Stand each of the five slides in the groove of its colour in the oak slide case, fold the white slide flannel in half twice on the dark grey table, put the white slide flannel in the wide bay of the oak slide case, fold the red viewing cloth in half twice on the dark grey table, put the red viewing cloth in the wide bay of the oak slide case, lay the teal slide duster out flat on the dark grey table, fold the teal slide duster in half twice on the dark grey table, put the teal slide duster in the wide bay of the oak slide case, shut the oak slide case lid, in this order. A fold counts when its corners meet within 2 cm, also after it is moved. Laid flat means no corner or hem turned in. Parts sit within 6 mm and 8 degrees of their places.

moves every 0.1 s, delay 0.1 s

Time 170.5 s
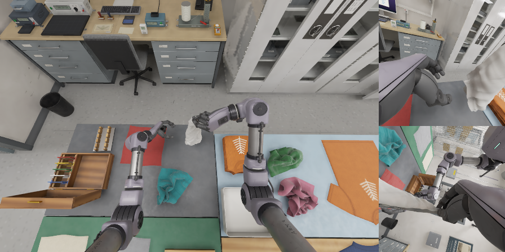C566 R512639321418537544451495413000t514543622i521554625m505552624r488543556l472540551e565643247 L479695329579562499500499400052t515487624i524420625m505419626r489460566l473462560e452650226

hold
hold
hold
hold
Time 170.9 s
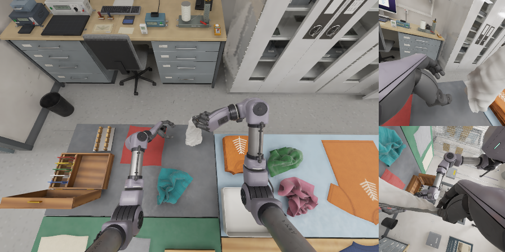C566 R512639321418537544451495413000t514543622i521554625m505552624r488543556l472540551e565643247 L479695329579562499500499400052t515487624i524420625m505419626r489460566l473462560e452650226

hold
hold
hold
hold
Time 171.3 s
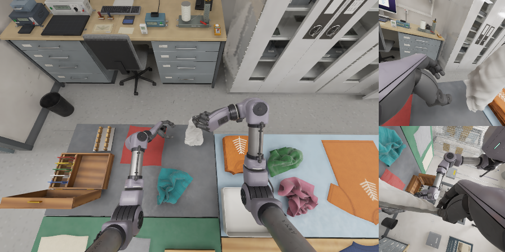C566 R512639321418537544451495413000t514543622i521554625m505552624r488543556l472540551e565643247 L479695329579562499500499400052t515487624i524420625m505419626r489460566l473462560e452650226

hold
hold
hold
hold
